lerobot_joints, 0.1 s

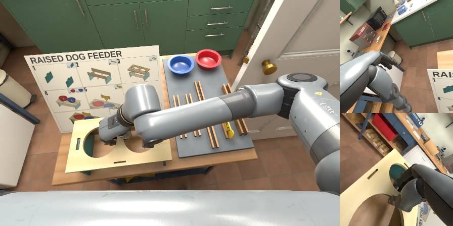R joints 60 29 -83 124 50 -53 7, 317 164 110, 12 2 -99, -19 98 -1, 16, tips 19 29 123, 25 62 124, 6 61 124, -13 37 59. L joints 33 134 -42 128 81 -53 79, 468 501 333, 0 0 -100, -71 -70 0, 96, tips 17 13 122, 29 -106 123, 6 -107 125, -18 -107 121. Torso joints 746. Base. Head 0 60. Camera 117 0 624, 50 0 -86, 0 -100 0
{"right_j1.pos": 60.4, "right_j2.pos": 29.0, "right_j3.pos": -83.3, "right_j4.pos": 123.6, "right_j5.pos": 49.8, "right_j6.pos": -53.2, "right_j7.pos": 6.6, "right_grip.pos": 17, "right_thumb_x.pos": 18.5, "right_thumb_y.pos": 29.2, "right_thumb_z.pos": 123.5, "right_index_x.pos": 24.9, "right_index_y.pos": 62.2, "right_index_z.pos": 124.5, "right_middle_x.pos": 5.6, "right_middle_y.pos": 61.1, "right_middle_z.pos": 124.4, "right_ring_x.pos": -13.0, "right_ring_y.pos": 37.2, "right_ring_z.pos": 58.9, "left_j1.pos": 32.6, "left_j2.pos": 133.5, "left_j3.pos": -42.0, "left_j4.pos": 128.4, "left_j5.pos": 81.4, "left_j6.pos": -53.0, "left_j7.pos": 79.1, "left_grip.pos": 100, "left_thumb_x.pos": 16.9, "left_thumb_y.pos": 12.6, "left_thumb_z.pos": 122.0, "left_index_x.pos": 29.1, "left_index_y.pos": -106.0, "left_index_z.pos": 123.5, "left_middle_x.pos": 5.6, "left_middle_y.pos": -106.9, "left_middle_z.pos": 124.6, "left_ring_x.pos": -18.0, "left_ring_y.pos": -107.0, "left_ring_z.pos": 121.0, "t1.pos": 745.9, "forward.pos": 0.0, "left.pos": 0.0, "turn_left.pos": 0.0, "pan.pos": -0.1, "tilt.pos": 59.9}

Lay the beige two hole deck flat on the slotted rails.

{"right_j1.pos": 60.2, "right_j2.pos": 28.9, "right_j3.pos": -83.5, "right_j4.pos": 123.4, "right_j5.pos": 49.5, "right_j6.pos": -53.1, "right_j7.pos": 6.6, "right_grip.pos": 1, "right_thumb_x.pos": 25.3, "right_thumb_y.pos": 75.0, "right_thumb_z.pos": 98.4, "right_index_x.pos": 22.8, "right_index_y.pos": 39.3, "right_index_z.pos": 113.9, "right_middle_x.pos": 5.6, "right_middle_y.pos": 38.0, "right_middle_z.pos": 111.6, "right_ring_x.pos": -13.2, "right_ring_y.pos": 37.1, "right_ring_z.pos": 58.9, "left_j1.pos": 32.6, "left_j2.pos": 133.6, "left_j3.pos": -42.0, "left_j4.pos": 128.4, "left_j5.pos": 81.4, "left_j6.pos": -52.9, "left_j7.pos": 79.1, "left_grip.pos": 100, "left_thumb_x.pos": 16.8, "left_thumb_y.pos": 12.6, "left_thumb_z.pos": 122.0, "left_index_x.pos": 29.1, "left_index_y.pos": -106.0, "left_index_z.pos": 123.5, "left_middle_x.pos": 5.6, "left_middle_y.pos": -106.9, "left_middle_z.pos": 124.6, "left_ring_x.pos": -18.0, "left_ring_y.pos": -107.0, "left_ring_z.pos": 121.0, "t1.pos": 746.0, "forward.pos": 0.0, "left.pos": 0.0, "turn_left.pos": 0.0, "pan.pos": -0.1, "tilt.pos": 59.8}
